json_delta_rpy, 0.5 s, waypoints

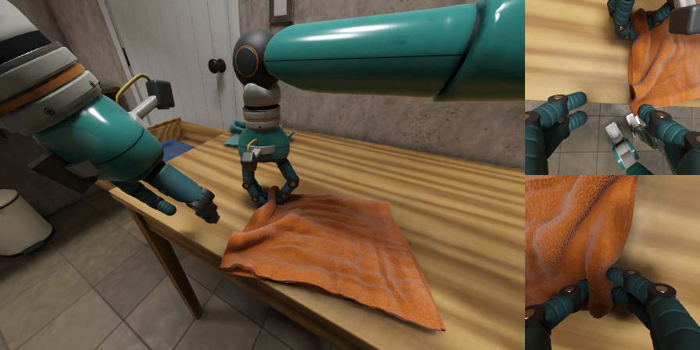R 469 -8 818, -7 -6 -100, 23 97 -7, 16, tips 0 -29 145, 12 2 148, -12 6 147. L 364 97 894, 27 -28 -92, -47 -87 13, 54, tips 0 36 145, 12 -35 146, -12 -35 146. Base. Head 0 34. Camera 196 0 1060, 83 0 -56, 0 -100 0

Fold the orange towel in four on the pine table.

{"right": {"position": {"x": 0.0, "y": -1.0, "z": -3.0}, "rotation": {"roll": 0.1, "pitch": 0.0, "yaw": -0.1}, "grip": 0.00, "thumb": {"thumb_x": 0.0, "thumb_y": 28.6, "thumb_z": -10.2}, "index": {"index_x": 0.0, "index_y": -22.5, "index_z": -13.7}, "middle": {"middle_x": 0.0, "middle_y": -22.8, "middle_z": -11.6}}, "left": {"position": {"x": 0.2, "y": -0.1, "z": 0.1}, "index": {"index_x": 0.0, "index_y": -0.2, "index_z": 0.0}, "middle": {"middle_x": 0.0, "middle_y": -0.2, "middle_z": 0.0}}, "base": {"forward": -0.1, "left": 0.2, "turn_left": 0.0}}
